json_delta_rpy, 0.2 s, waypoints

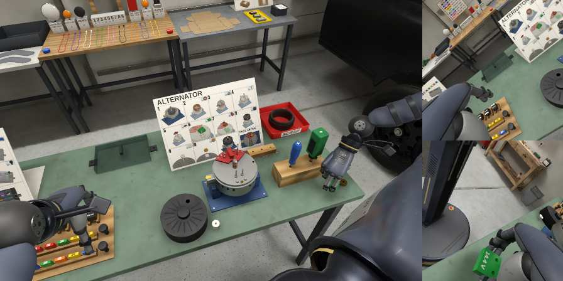R 265 -303 58, 0 0 -100, -18 98 0, 35, tips 15 21 124, 24 70 125, 6 70 125, -10 42 57, -22 41 52. L 460 400 322, 0 0 -100, -94 34 0, 96, tips 15 12 123, 24 -106 124, 6 -106 125, -10 -40 66, -22 -39 59. Base. Camera 101 313 804, 58 -39 -71, -59 -81 -4

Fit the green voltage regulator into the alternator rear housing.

{"right": {"position": {"x": 2.7, "y": 4.7, "z": 49.9}, "rotation": {"roll": 0.0, "pitch": 0.1, "yaw": 0.0}, "grip": 0.21, "thumb": {"thumb_x": 2.0, "thumb_y": 22.3, "thumb_z": -5.1}, "index": {"index_x": -1.4, "index_y": -11.1, "index_z": -2.0}, "middle": {"middle_x": -0.9, "middle_y": -10.2, "middle_z": -3.8}, "ring": {"ring_x": -1.0, "ring_y": 1.0, "ring_z": -1.0}, "little": {"little_x": 0.0, "little_y": 1.0, "little_z": -1.0}}, "left": {"position": {"x": -0.4, "y": 0.3, "z": 0.1}, "thumb": {"thumb_x": 0.2, "thumb_y": -0.8, "thumb_z": 0.4}, "index": {"index_x": -0.1, "index_y": 0.2, "index_z": -0.3}, "middle": {"middle_x": -0.1, "middle_y": -0.9, "middle_z": -0.2}, "ring": {"ring_x": -0.1, "ring_y": 0.0, "ring_z": -0.7}, "little": {"little_x": 0.5, "little_y": 0.6, "little_z": -0.8}}, "base": {"forward": 0.1, "left": 0.0, "turn_left": 0.0}}
